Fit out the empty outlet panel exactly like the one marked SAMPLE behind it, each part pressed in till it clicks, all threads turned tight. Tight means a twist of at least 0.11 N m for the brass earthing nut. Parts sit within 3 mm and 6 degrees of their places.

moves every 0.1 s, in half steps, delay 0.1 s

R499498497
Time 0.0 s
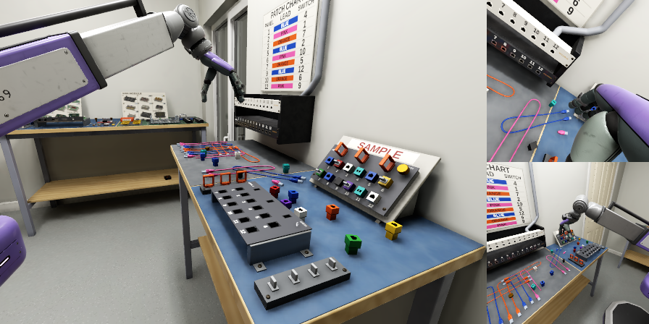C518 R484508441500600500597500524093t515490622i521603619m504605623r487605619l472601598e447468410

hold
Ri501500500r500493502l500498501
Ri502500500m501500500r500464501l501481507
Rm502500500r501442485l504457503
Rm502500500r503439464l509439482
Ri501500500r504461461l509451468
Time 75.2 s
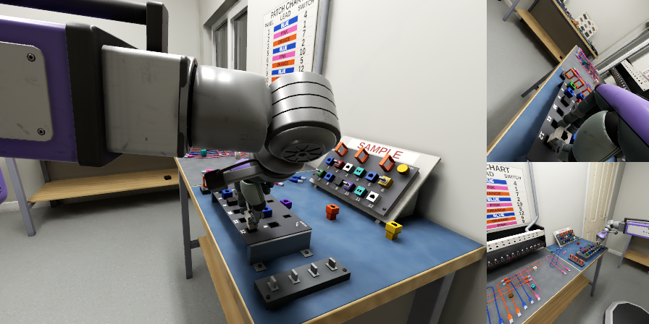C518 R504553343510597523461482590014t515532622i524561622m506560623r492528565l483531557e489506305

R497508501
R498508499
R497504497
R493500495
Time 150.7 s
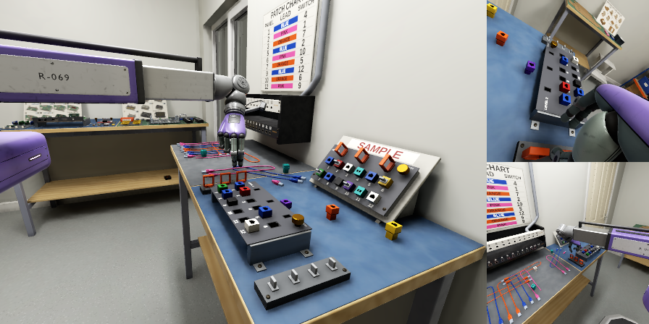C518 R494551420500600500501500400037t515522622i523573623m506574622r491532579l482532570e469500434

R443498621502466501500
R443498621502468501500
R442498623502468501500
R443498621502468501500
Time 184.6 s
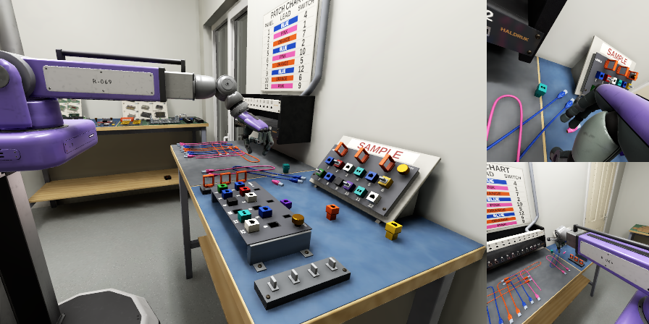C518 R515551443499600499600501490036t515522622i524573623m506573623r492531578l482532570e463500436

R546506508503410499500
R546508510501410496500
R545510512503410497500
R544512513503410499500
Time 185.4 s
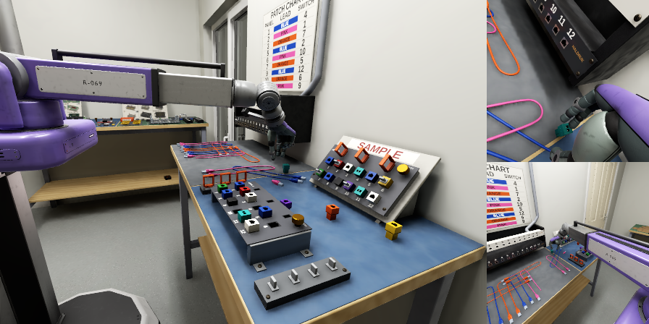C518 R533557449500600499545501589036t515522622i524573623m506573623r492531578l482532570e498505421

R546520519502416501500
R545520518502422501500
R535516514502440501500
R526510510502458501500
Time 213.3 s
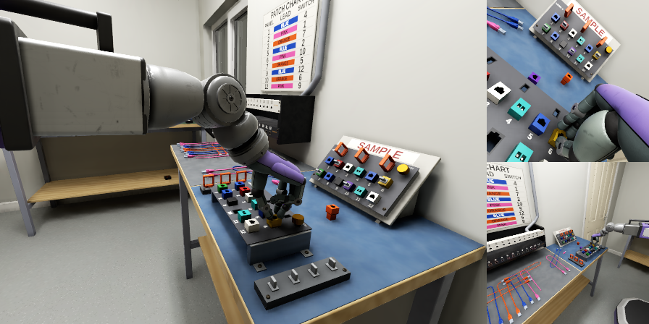C518 R516556348500600500592500539015t515533622i524562623m506563622r492532578l482532570e471504319

R511468528500458500500t500487500i500512500m500515500
R516476543500438500500t500493500i500508500m500504500
R521484551500424500500m500498501
R522490554502414501500i500501499
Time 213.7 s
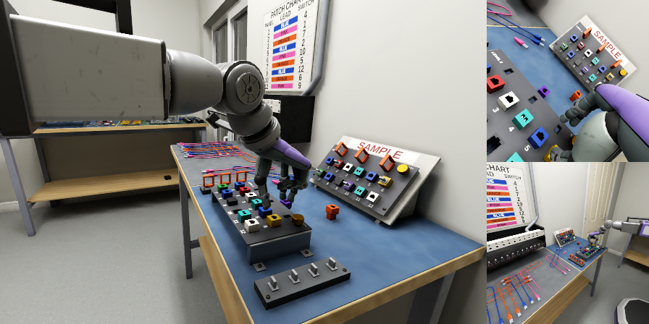C518 R518551356500600499573501569038t515522622i524573624m506575623r492532578l482532570e480500320

R522496554502412501500m500498500
R520502553502412501500
R521506551502412501500
R520514548502412501500
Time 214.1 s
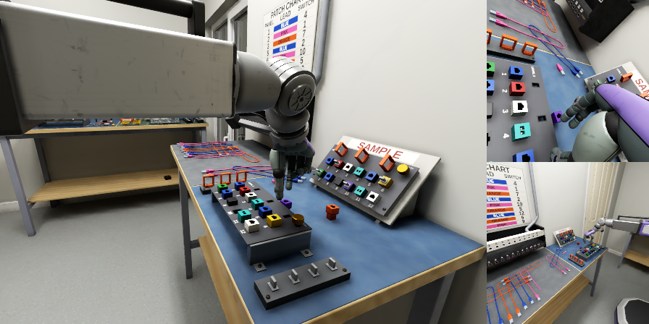C518 R523552367500600499522501598037t515521622i524574623m506573623r492532578l482532570e499500326

R518522548502414501500
R515532544502418501500
R513534539502426501500
R511532528502442501500
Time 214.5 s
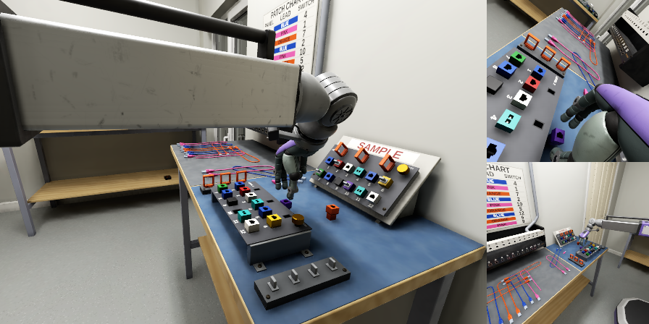C518 R526558376501600500468500595037t515521622i524574623m506573623r492532578l482532570e517506337

R506524517501460503500
R502514507499480502500
hold
R498498499
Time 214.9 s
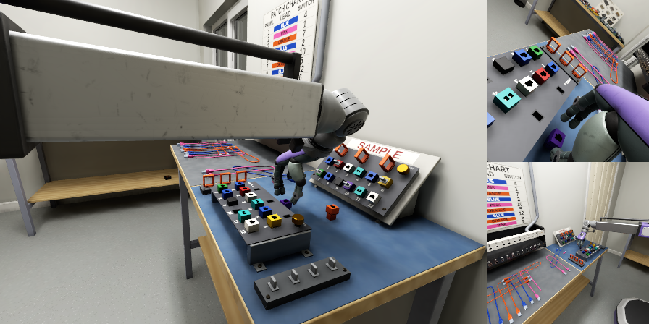C518 R527561378500600500451500587037t515521622i524574623m506573623r492532578l482532570e522509342

hold
hold
R499506497501498498500t500503500i500497500m500497500
R501516498t500505500i500496500m500496500
R500520500i500496500m500496500
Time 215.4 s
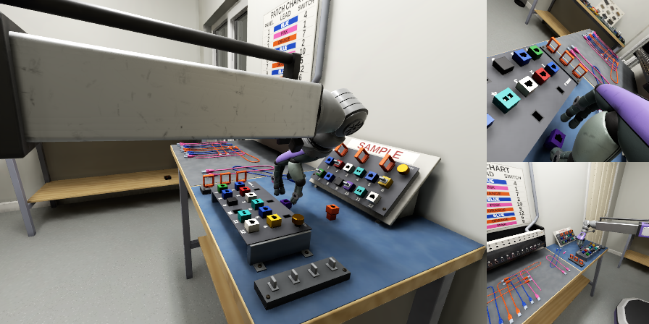C518 R527562378500600500451500587034t515523622i524572623m506572623r492532578l482532570e522510343

R498518499t500504500i500496500m500496500
R497510497t500504500i500496500m500496500
Rt500504500i500496500m500496500
R499498497t500504500i500495500m500496500
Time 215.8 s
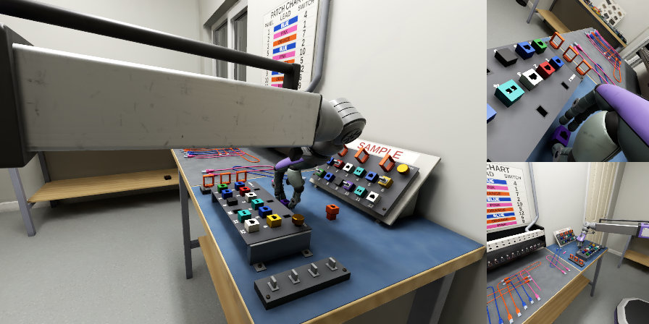C518 R527565378500600500451500587024t515528622i524567623m506567623r492532578l482532570e522513343

Rt500504500i500495500m500496500
Rt500504500i500495499m500496500
R499494497t500501500i500499500m501500500
R499478497t501508497i499497499m500498498r500499498l500500499
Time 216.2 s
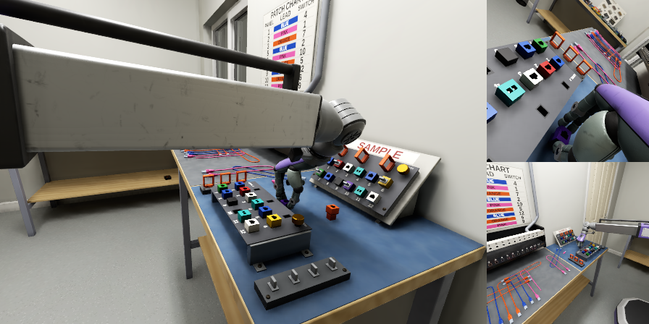C518 R527565378500600500451500587018t515530623i524563623m506563623r492532578l482532570e522512343

R499458497502502501500t501515494i499494498m500494497r500499496l501499497
R499444497503516499500t502519493i499490498m499491497l502499496
R495440496504532500500t502517494i499490498m499491497r500499496l502500496
R487436490507552498500t502516494r500499496l502500496
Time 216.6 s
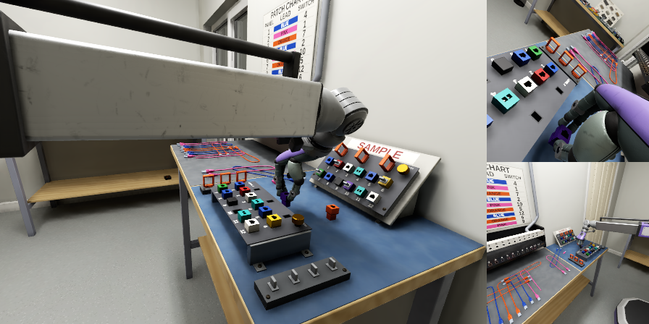C518 R527558378501600501456500590016t515532621i524563623m506564623r492531575l483531567e520505340

R476434484508564495500r500499496l501499496
R462442477509572493500r500499496l501499496
R450460470510574491500r500499496l500499496
R442476467508576490500
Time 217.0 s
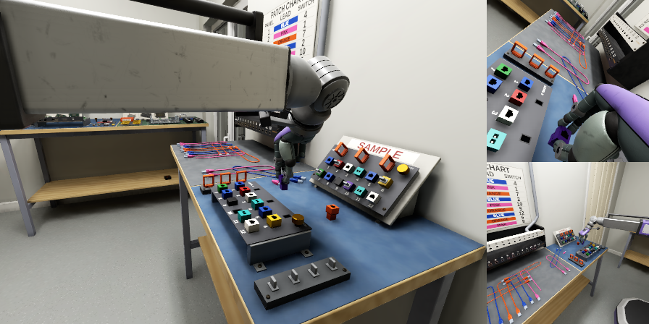C518 R522547376505600505498495600016t515532622i524562623m506563622r492529571l484530562e499497331

R438488465506576490500r500499496l500500497
R437496465504576489500
R437500465504576489500r500499496
R436504466502576488500
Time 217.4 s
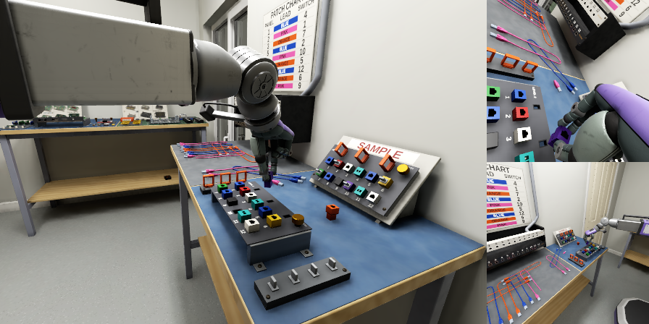C518 R511545369514599504546490588016t515532622i524562623m506563622r492528567l483530558e471498325

R436508466500574489500
R441520470498570489500r500500497l500501499
R452532475497562490500
R470536484497548490500
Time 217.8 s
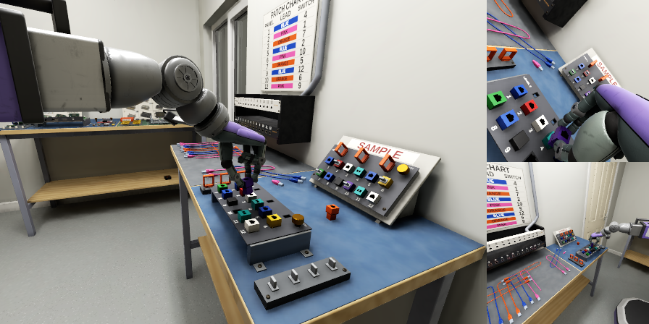C518 R500548363520598497581485556016t515532622i524562623m506563622r492528565l483531557e450502328

R486532492496534494500
R495520496497518497500
R498508499
hold
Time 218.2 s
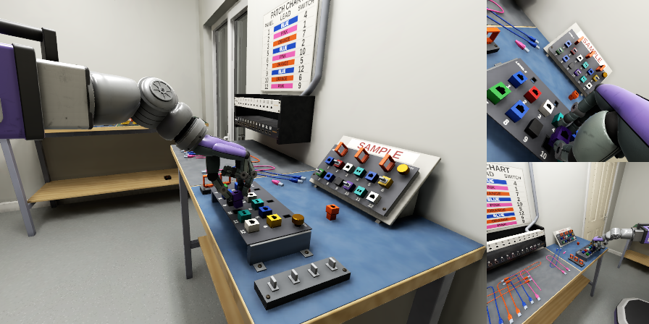C518 R497553361523597491590482539016t515532622i524562623m506563622r492528564l483531556e446506332

hold
R499506497501500498500
R497512497503500497500
R496512499503500497500
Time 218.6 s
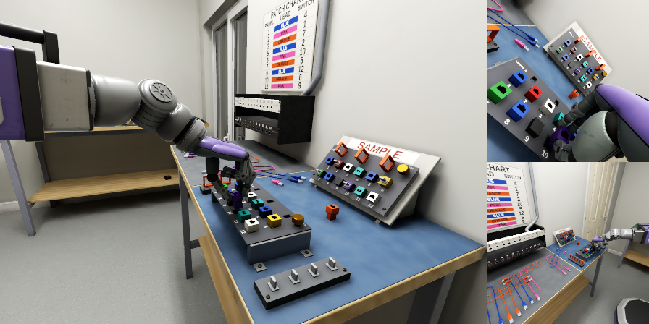C518 R497554361523597491590482539016t515532622i524562623m506563622r492528564l483531556e445507332

R495504502
R493500502
R493500497502502501500
R500502494506502511500
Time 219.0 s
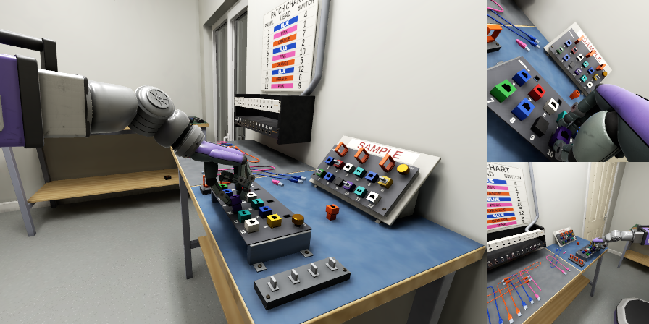C518 R496555362524597492590480538016t515532622i524562623m506563622r492528564l483531556e444508332

R509504493510500523500
R516506491513500533500
R517506489513500533500
R512502492510500523500
